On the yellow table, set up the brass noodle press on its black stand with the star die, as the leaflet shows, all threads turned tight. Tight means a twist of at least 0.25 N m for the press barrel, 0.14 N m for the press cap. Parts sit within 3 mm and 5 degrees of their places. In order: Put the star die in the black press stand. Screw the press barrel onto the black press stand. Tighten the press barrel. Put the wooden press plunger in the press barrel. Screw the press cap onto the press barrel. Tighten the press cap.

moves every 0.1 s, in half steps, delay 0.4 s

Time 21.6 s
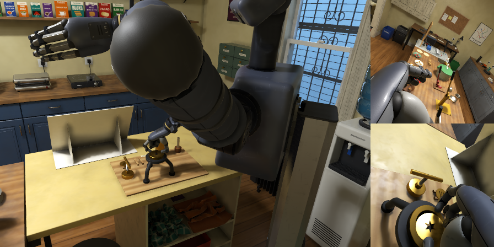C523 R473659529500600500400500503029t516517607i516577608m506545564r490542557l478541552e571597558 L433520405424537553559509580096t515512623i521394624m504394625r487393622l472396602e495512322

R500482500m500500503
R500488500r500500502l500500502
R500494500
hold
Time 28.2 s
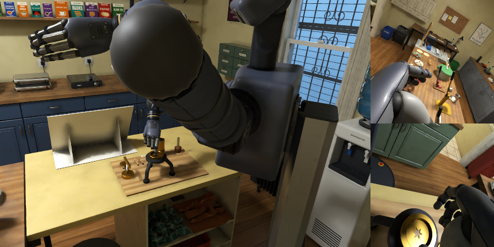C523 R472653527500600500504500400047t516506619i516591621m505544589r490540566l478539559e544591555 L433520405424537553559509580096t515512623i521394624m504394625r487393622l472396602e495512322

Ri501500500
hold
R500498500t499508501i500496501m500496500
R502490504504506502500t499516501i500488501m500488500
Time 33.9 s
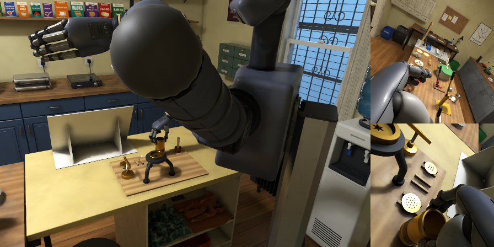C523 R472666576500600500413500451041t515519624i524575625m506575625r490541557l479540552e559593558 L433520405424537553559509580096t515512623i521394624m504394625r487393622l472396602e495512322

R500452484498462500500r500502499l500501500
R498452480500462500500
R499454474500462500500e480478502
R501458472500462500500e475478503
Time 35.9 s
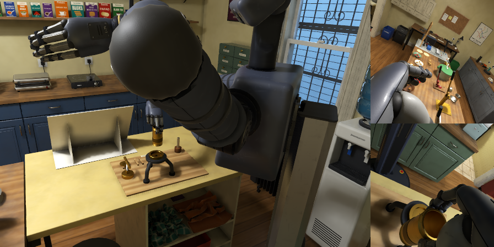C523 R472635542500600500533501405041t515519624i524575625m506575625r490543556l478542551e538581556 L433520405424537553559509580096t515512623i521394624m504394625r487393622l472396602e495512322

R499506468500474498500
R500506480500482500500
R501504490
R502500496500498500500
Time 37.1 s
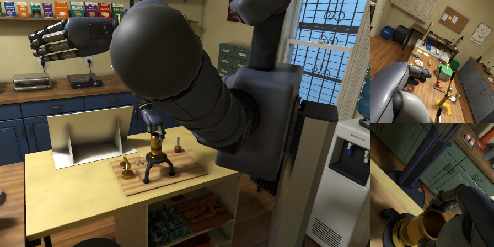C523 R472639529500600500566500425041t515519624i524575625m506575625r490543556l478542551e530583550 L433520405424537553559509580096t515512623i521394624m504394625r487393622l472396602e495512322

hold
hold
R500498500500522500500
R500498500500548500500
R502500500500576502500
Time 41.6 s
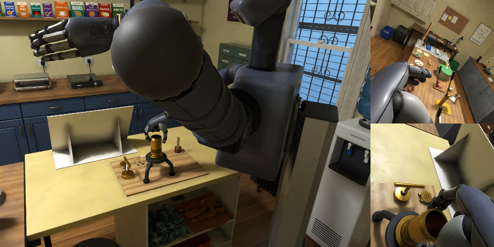C523 R473642528501600501401501510055t515512624i523581625m507581626r490541564l479539559e561568566 L434520405424537553559509580096t515512623i521394624m504394625r487393622l472396602e495512322

R498500502500446500500
R498498502500446500500e490524497
R500500500500446500500e498540498
R502502500500442500500e490546495
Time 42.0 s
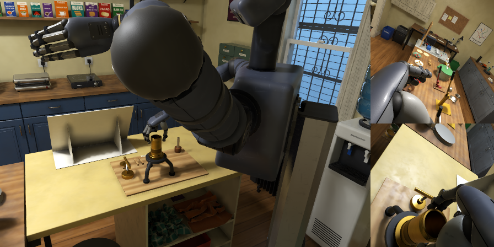C523 R473641529500600500406501466055t515512624i523581625m507581626r490540566l479539560e562561567 L433520405424537553559509580096t515512623i521394624m504394625r487393622l472396602e495512322

R500500500500424500500e469556487
R500498500498402500500
R500502498498392500500
R498502498500390500500
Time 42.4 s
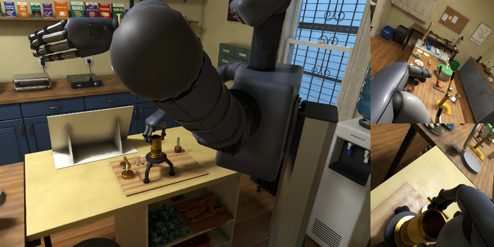C523 R472642529500600501427501432055t515512624i523581625m507581626r490540566l479539560e560565566 L433521405424537553559509580096t515512623i521394624m504394625r487393622l472396602e495512322

R498500500502390500500e402504461
R500498500502392500500t500503500i501497500m500496500
R500498500502412498500t500512500i501489500m500489500
R500500502502438498500t501507500i500497500m499497499e449490472
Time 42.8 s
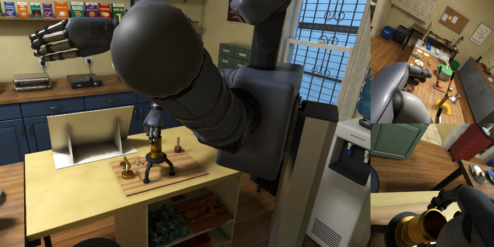C523 R472642529500600499490499400055t515512624i523581625m507581626r490540566l479539560e549574562 L434520405424537553559509580096t515512623i521394624m504394625r487393622l472396602e495511322

R500500504504464500500t501515498i499494499m499494498r500501498l500500498
Rt501525494i498491498m499491496r500500497l501500497
R502500500502516498500t501527493i499487497m500488496r500500497
R502500500500544498500t501528493i499484497m500485496r500500497l501501497
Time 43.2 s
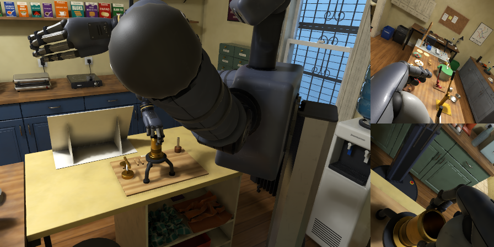C523 R472641528500600499557499418044t515516625i524575626m507575626r490540566l479539560e531575554 L433520405424537553559509580096t515512623i521394624m504394625r487393622l472396602e495511322

R502498500500572500500r500500497
R502500500502596502500r500500497l500500498e580500541
R502500500500608502500t502528492i498486497r500500497l500500498
R502500500500610500500e594488538
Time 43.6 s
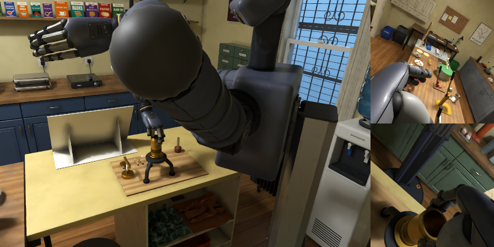C523 R472642529500600500558500418042t515519624i524575625m506575625r490540563l479539557e529574552 L433520405424537553559509580096t515512623i521394624m504394625r487393622l472396602e495512322

R500500500500610500500t503529492r500501498l500501498
R500500500500608502500e582472525
R500500500500594502500
R500500500500574502500r499501499l500501499
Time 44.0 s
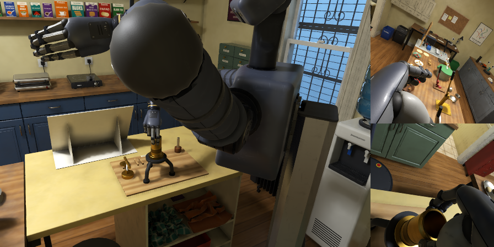C523 R472642529500600501491501400041t514519624i524575625m506575625r491540559l479540554e544575560 L434520405424537553559509580096t515512623i521394624m504394625r487393622l472396602e495512322

R500500500500564502500
R500500500500562500500e514478503
R500500500500560500500t504528492m500486496r500501499l500500499
R500500500500558500500
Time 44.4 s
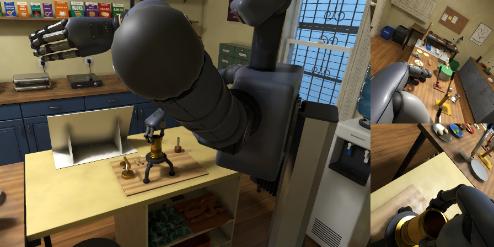C523 R472642529501600500426501433041t513519624i524575625m506575625r491541558l479541552e560570566 L434520405424537553559509580096t515512623i521394624m504394625r487393622l472396602e495512322

R500500500500558500500
R500500500500566500500e494520497
R500500500500578500500
R500500500500588500500
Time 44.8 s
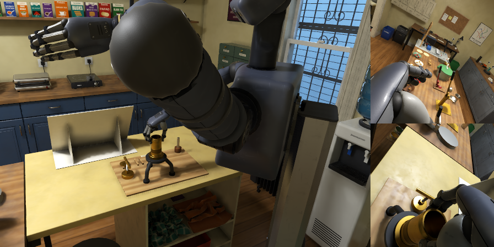C523 R472642529500600500404500471041t514519624i524575625m506575625r490542556l478542551e564566567 L433520405424537553559509580096t515512623i521394624m504394625r487393622l472396602e495511322

R498500500500600500500e439534483
R498500500500608500500
R498500500502610498500
R498498500502610498500t505529492r500501500e406536460
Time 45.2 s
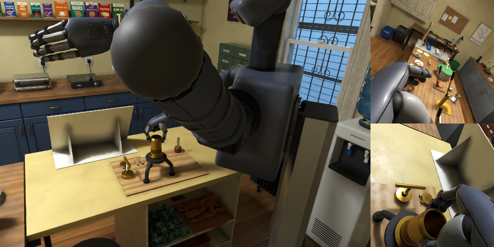C523 R473642529500600500403500523041t514519624i524575625m506575625r490542556l478542551e563570566 L433520405424537553559509580096t515512623i521394624m504394625r487393622l472396602e495512322

R498498500500610498500
R498500500500606498500e420524455
R500500500500584498500e433500465
R500498500500558498500t503521496i498490499m500491498e452482479
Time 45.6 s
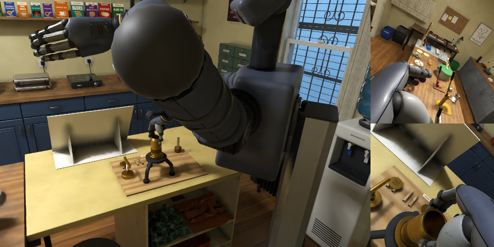C523 R472642529499600500448500585041t514519624i524575625m506574625r490542556l478542551e549579561 L434520405424537553559509580096t515512623i521394624m504394625r487393622l472396602e495512322

R500498500500532498500t501506499i499497499m500497499e471480489
R498498500500514498500t500499500i500501500m500501500
Rt500498500i500502500m500502500
Rt501497500i500503500m500503500
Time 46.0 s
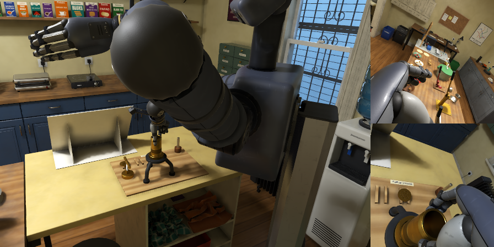C523 R472642529499600500513500599041t514518624i524575625m506574625r490543556l478542551e533583553 L433520405424537553559509580096t515512623i521394624m504394625r487393622l472396602e495512322

R500500500t501496500i500504500m500504500
Rt501495500i500505500m500505500r500500503l500499501
Rt501497500i500503500m500503500r500498506l501498505
R502500500500492500500r500499504l500499504e500488504
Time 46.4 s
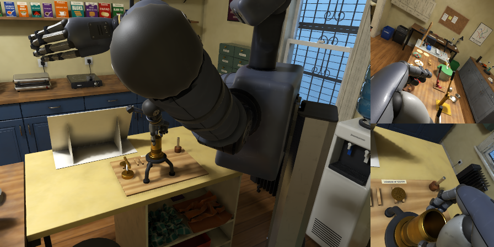C523 R472642529499600500523500597046t513516624i524577625m506577625r490543556l478542551e529581551 L433520405424537553559509580096t515512623i521394624m504394625r487393622l472396602e495512322

R502500500500470500500r500498505l501499506e504462515
R502500500500444500500t500501500
R502498500500418498500r500498503l501499504
R502500500498398498500r500500502
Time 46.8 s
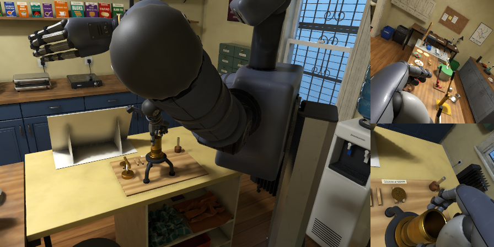C523 R472642529500600500521500598055t515511624i524582625m506582625r490542561l478540555e529580551 L433520405424537553559509580096t515512623i521394624m504394625r487393622l472396602e495512322

R502500500498392500500r500500502l500500501
R502500500500390502500
R500498500500390502500e589468532
R500498500500394500500
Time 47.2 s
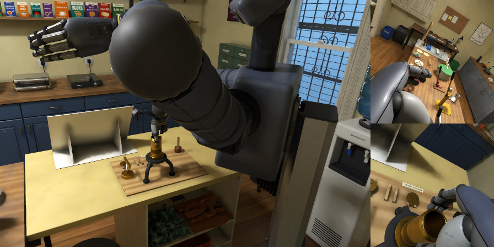C523 R472642529500600500474500597055t515512624i524582625m506582625r490540565l479539559e534574556 L433520405424537553559509580096t515512623i521394624m504394625r487393622l472396602e495512322

R500498500498400500500
R500500500498408500500e539462510
R500500502498426502500
R498498502498444502500
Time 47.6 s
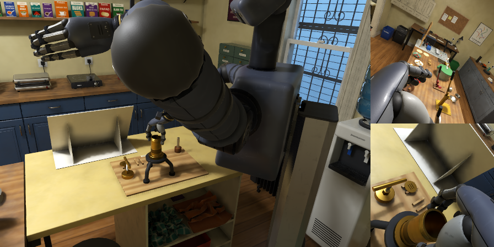C523 R472642529501600501412500547055t515512624i524582625m506582625r490540566l479539560e552568564 L434520405424537553559509580096t515512623i521394624m504394625r487393622l472396602e495512322

R498498502498452502500
R498498502498454500500
R500500502500454500500
R500500502500452500500e496512500
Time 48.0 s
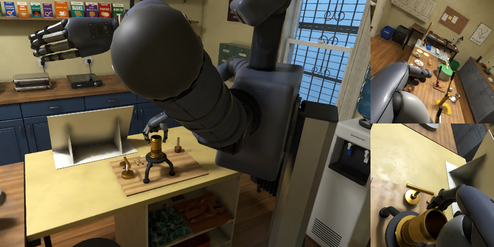C523 R473642529501600501401501487055t515512624i524582625m506582625r490540566l479539560e561560567 L433520405424537553559509580096t515512623i521394624m504394625r487393622l472396602e495512322

R500500500500452500500e504538500 Le500500500
R500500498500452500500e504546500
R500500500500450500500e498546498
R500500500500432500500e481562490
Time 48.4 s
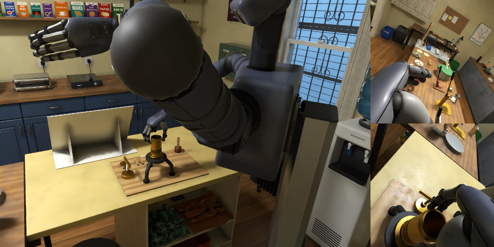C523 R472642529500600501411501454055t515512624i524582625m506582625r490540566l479539560e558555566 L433520405424537553559509580096t515512623i521394624m504394625r487393622l472396602e495512322

R500500500500408500500
R500504498498394500500
R496500500500390500500
R498498500500390500500
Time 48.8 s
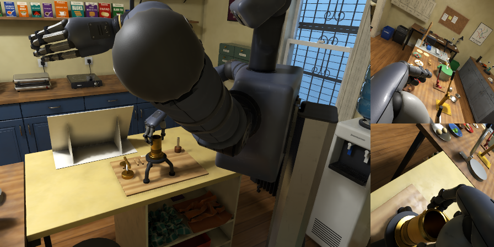C523 R472641529500600501435501424055t515512624i524582625m506582625r490540566l479539560e558564566 L434520405424537553559509580096t515512623i521394624m504394625r487393622l472396602e495513322

R500498500502390500500t500502500i500498500m500498500e406502458
R500498500502408500500t500510500i500490500m500490500
R500498500502432498500t500505500i500498500m500498500
R500498502502460498500t501513498i499494499m500495498r500500498l500500498
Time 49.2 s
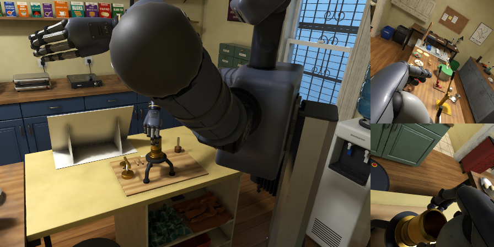C523 R472642529500600500507500400055t515512624i524582625m506582625r490540566l479539560e545573561 L433520405424537553559509580096t515512623i521394624m504394625r487393622l472396602e495511322

R500500502504482500500t501523495i499491498m500492497r500500497
R500500500504510500500t501528493i499488498m500489497r500500497l501500497e502494504
R500498498502536500500r500500497
R502498500502566500500t502528493i498486498m500486497r500500497l501501497
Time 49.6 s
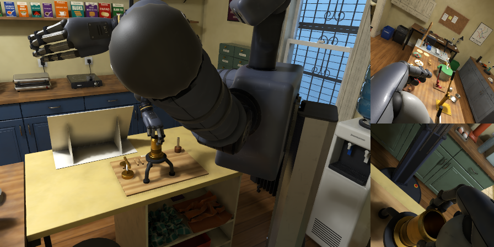C523 R472642529500600499562499422046t516516625i524577625m506577625r490540566l479539560e529574553 L433520405424537553559509580096t515512623i521394624m504394625r487393622l472396602e495512322

R500500500500592500500r500500497e574496540
R500500500500606500500t502529492r500500497l500500498
R500500500500610500500r500500497l500500498
R500500500500610502500e595486532
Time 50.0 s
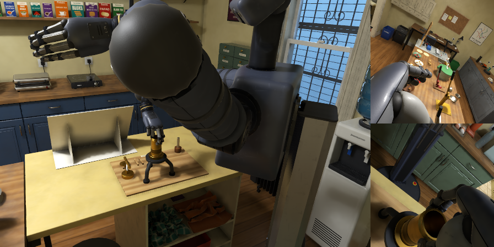C523 R472642529500600500550500413042t516519624i524575625m506575624r490540562l479539556e530573553 L433520405424537553559509580096t515512623i521394624m504394625r487393622l472396602e495512322

R500500500502610502500
R500500500502594500500t503529492m500487496r499501499l500501498e559466516
R500500500500574502500
R500500500500564502500
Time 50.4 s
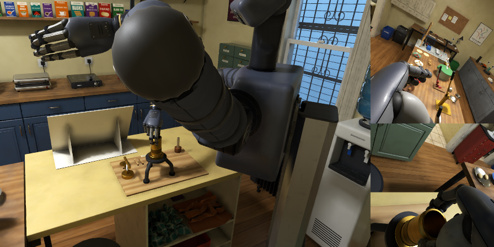C523 R472642529501600500465500407041t515519624i524575625m506575625r491540558l479540553e552572564 L434520405424537553559509580096t515512623i521394624m504394625r487393622l472396602e495512322

R500500500500560500500r500501499l500501499e515474506
R500500500500556498500
R500500500500554498500
R500500500500556500500t504529492r500502499
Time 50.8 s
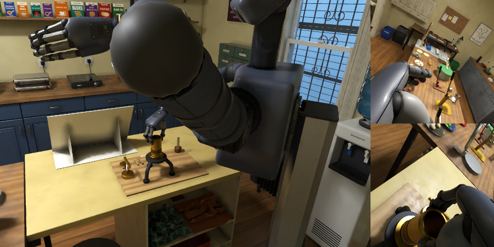C523 R472642529500600500421500439041t515519624i524575625m506575625r490541557l479541551e561567566 L433520405424537553559509580096t515512623i521394624m504394625r487393622l472396602e495511322

R500500500500558500500
R500500500500570498500e488520497
R500500500500582498500
R498500500502594500500
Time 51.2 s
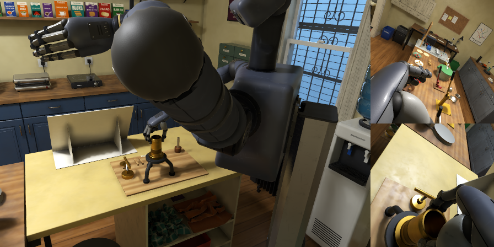C523 R472642529500600500403500476041t515519624i524575625m506575625r490542556l478542551e563564567 L433520405424537553559509580096t515512623i521394624m504394625r487393622l472396602e495512322

R498500500502604500500
R498500500500608500500e416536473
R498500500500610498500
R498500500500612496500e408536458
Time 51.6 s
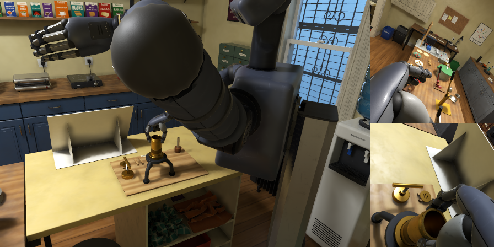C523 R473642529500600499404500530042t516519624i524575625m506575625r490543556l478542551e561569566 L433520405424537553559509580096t515512623i521394624m504394625r487393622l472396602e495512322

R498500500500612496500
R500500500500598498500e426516458
R500500500500574498500e441486472
R500500500500546496500t502515498i499493499m500493499e460476484
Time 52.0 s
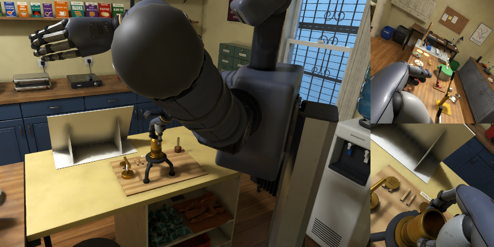C523 R472642529499600499455500589042t516519624i524575625m506575625r490543556l478542551e546577561 L434520405424537553559509580096t515512623i521394624m504394625r487393622l472396602e495512322

R500500500500524496500t501500500i500499500m500499500
R500500500500498498500t500499500i500501500m500501500e492478501
R500500500498468498500t501498500i500503500m500503500e507468513
R500500500498438498500t500497500i500504500m500504500
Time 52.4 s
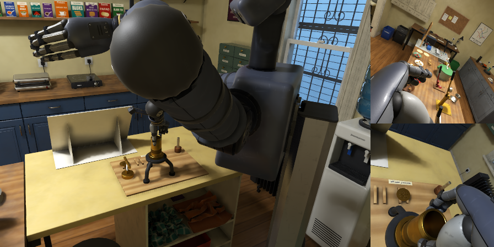C523 R472642529499600500516500599042t515519624i524575625m506575625r490543556l478542551e531580553 L433520405424537553559509580096t515512623i521394624m504394625r487393622l472396602e495512322

R502500500500412500500t500494500i500506500m500506500r500499502l500499501
R504500500500398500500t500496500i500504500m500503500r500497503l501498505
R504498500500392500500t500498500r500499505l500499504
R502500500498390500500r500499503l501498504
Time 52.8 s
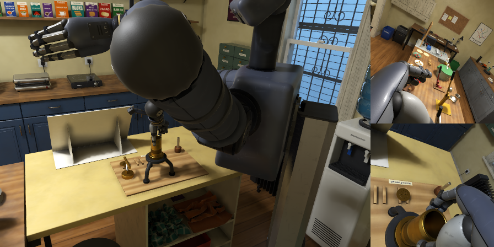C523 R472642529500600500505500600047t516516625i524577626m506578625r490543556l478542551e529575553 L433520405424537553559509580096t515512623i521394624m504394625r487393622l472396602e495512322

R500500500498390500500t500501500r500501504l500499504e591470532
R500500500500394500500r500500504l501499504
R500498500500402502500l500501503e555464514
R502500502498412502500r500500502l500500501
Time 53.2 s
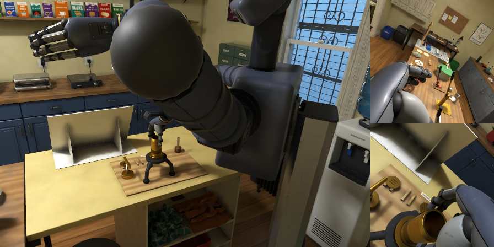C523 R472642529501600500427500569056t515511625i524582626m506582625r490541560l478540555e548568563 L434520405424537553559509580096t515512623i521394624m504394625r487393622l472396602e495512322

R500498502498430502500r500499502l500500501
R498498502498448500500
R498498502498456500500
R498500502500458500500
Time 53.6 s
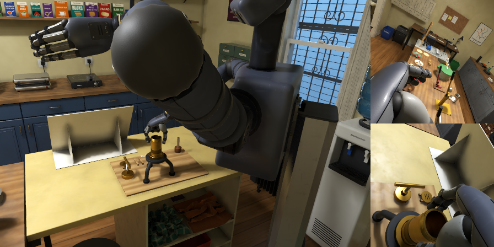C523 R473642528501600501400501510055t515512625i524582626m506582625r490541564l479539559e558563566 L433520405424537553559509580096t515512623i521394624m504394625r487393622l472396602e495512322

R500500502500458500500
R500500502500456500500e496514500
R500498500500454500500e510542503 Le500500500
R502500500500452500500e506552501
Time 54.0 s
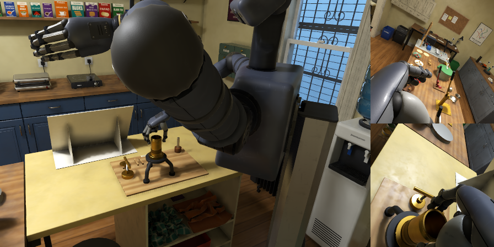C523 R473642529500600500405500470055t515512625i524582626m506582625r490540566l478539560e559556566 L433520405424537553559509580096t515512623i521394624m504394625r487393622l472396602e495512322

R500500500500452502500e500552498
R500500500500440500500e490554495
R500500500500416500500
R498500498500398500500
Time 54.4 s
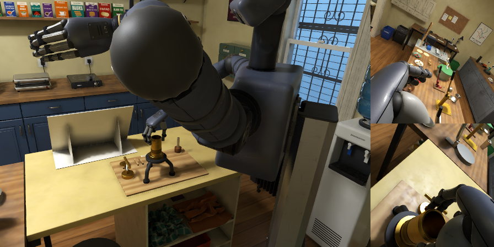C523 R472642529501600501419501441055t515512625i524582626m506582625r490540566l479539560e558558566 L433520405424537553559509580096t515512623i521394624m504394625r487393622l472396602e495512322

R498500498500392500500
R500502500500390498500
R500500500500390498500e402504455
R500500500502400498500t500507500i500492500m501493500
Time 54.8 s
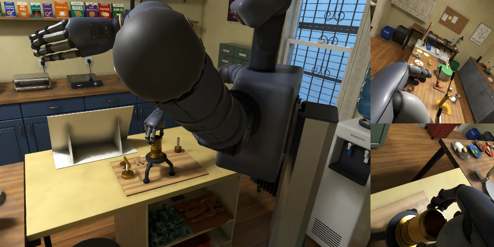C523 R473642529500600500461500408055t515512625i524582626m506582625r490540566l479539560e555569565 L434520405424537553559509580096t515512623i521394624m504394625r487393622l472396602e495513322

R498498500502424500500t500502500i500499500m501499500
R500500502502450500500t500511498i499495499m500495499r500500499l500500498
R500500502502474498500t501521496i499491498m499491498r500500497l501500497
Rt501529493i499486498m499487497
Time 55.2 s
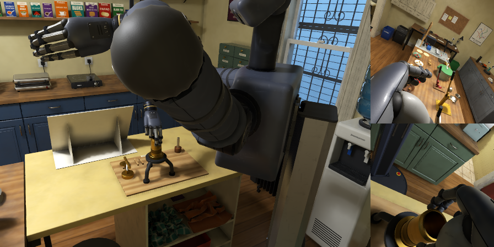C523 R472642529500600499539499408054t515512625i524581626m506581625r490540566l479539560e536573557 L433520405424537553559509580096t515512623i521394624m504394625r487393622l472396602e495512322

R502500500502498500500i499488498r500500497l501501497
Rt501529493i499486498m500487497r500500497
Rr500500497l500500498
R500500498r500500497l500500498
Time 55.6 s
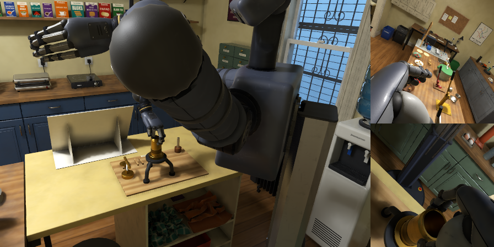C523 R472642529500600499566499425043t516518624i524576625m506576625r490540563l479539557e527573551 L433520405424537553559509580096t515512623i521394624m504394625r487393622l472396602e495512322

R500500500502510500500t502529492r500500497l500501498
R500500500500532500500e519492514
R500500500500558500500r500501498l500501498
R500500500500586500500
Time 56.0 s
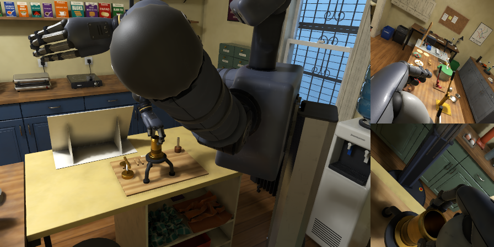C523 R472642529500600500566500425042t516518624i524575625m506575625r490540560l479539555e527572552 L433520405424537553559509580096t515512623i521394624m504394625r487393622l472396602e495512322

R500500500500604502500
R502500500500608502500r499501499l500501499e596494540
R500500500500610500500
R500502500500610500500e586478527
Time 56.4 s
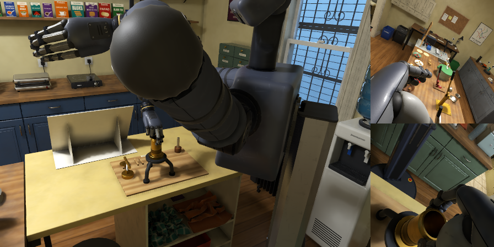C523 R472642529500600500540500408042t515519624i524575625m506575625r491541558l479541552e531572555 L433520405424537553559509580096t515512623i521394624m504394625r487393622l472396602e495512322

R500500500502600502500m500487496r500502499e568462521
R500500500500578502500
R498502500500562500500
R498500500500556500500
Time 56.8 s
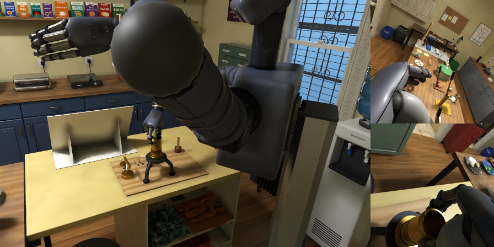C523 R472642529501600500460500408042t515519624i524575625m506575625r490542557l478542551e550571563 L434520405424537553559509580096t515512623i521394624m504394625r487393622l472396602e495511322

R500500500500556500500e506470503
R500500500500554500500
R500500500500552498500
R500500500500552500500t505529492
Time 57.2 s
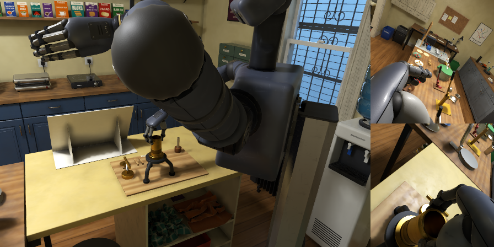C523 R472642529500600500417500444042t515518624i524575625m507575625r490543556l478542551e561565566 L434520405424537553559509580096t515512623i521394624m504394625r487393622l472396602e495512322

R500502500500558500500
R500502500500572500500
R498500500500586500500e469530493
R498500500500596498500
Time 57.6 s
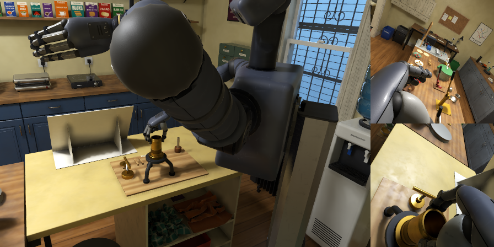C523 R473642529500600500402500480042t514519624i524575625m507576625r490543556l478542551e562562567 L433520405424537553559509580096t515512623i521394624m504394625r487393622l472396602e495512322

R498500500500606498500
R498500500502610498500e411534470
R498500500502610498500
R498500500500612498500e410534456
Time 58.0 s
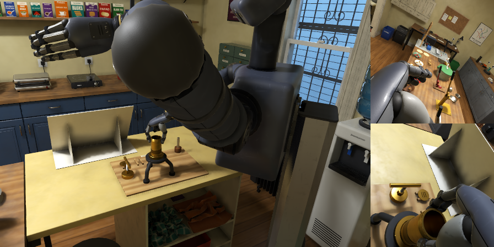C523 R473642529500600499406500535042t516519624i524575625m507575625r490543556l478542551e560568566 L434520405424537553559509580096t515512623i521394624m504394625r487393622l472396602e495512322

R498500500500610498500
R498500500500590498500e434516461
R500500500500566496500t503525494i498488498m499489497e450492475
R500500500500540496500t501510498i499495499m500495499e465482484
